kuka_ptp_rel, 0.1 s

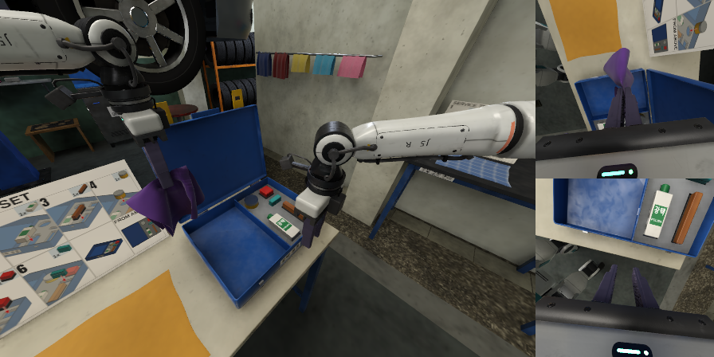R joints 112 39 -112 111 -76 77 26, 419 -158 168, 0 0 -100, 66 -75 0, 32. L joints 126 28 -118 77 -57 89 -15, 521 183 303, 0 0 -100, 83 56 0, 4. Torso joints 374. Base. Camera 157 -12 559, 80 -11 -59, -13 -99 0

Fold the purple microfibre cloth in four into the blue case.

L: GRIP(1.3)
SET_base({forward 0.0, left 0.0, turn_left -2.54})
